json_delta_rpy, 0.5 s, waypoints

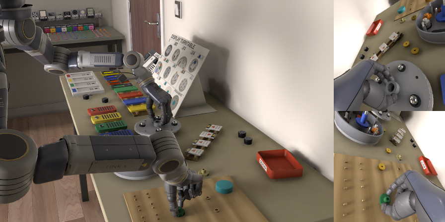R 495 -259 25, 0 0 -100, 53 85 0, 10, tips 15 29 124, 16 65 126, 6 43 74, -10 40 66, -21 39 60. L 520 242 46, 0 0 -100, -71 71 0, 24, tips 14 -26 124, 24 -65 125, 5 -65 125, -10 -43 56, -22 -42 51. Base. Camera 344 -1062 596, 15 92 -36, 99 -17 -2

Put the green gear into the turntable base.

{"right": {"position": {"x": -0.1, "y": -0.4, "z": 0.3}, "grip": 0.02, "thumb": {"thumb_x": 0.0, "thumb_y": 6.7, "thumb_z": 0.2}, "index": {"index_x": -0.2, "index_y": -2.5, "index_z": -0.5}, "middle": {"middle_x": -0.1, "middle_y": 0.2, "middle_z": -0.6}, "ring": {"ring_x": -0.1, "ring_y": -0.4, "ring_z": -0.4}, "little": {"little_x": -0.1, "little_y": -0.3, "little_z": -0.1}}, "left": {"position": {"x": 0.6, "y": 0.4, "z": 1.3}, "grip": 0.10, "thumb": {"thumb_x": 3.2, "thumb_y": -28.3, "thumb_z": -10.0}, "index": {"index_x": -2.1, "index_y": 13.3, "index_z": -4.8}, "middle": {"middle_x": 0.8, "middle_y": 14.8, "middle_z": -6.2}, "ring": {"ring_x": -0.1, "ring_y": -0.3, "ring_z": -0.4}, "little": {"little_x": 0.7, "little_y": 0.8, "little_z": 0.8}}, "base": {"forward": 0.0, "left": -0.1, "turn_left": 0.0}}
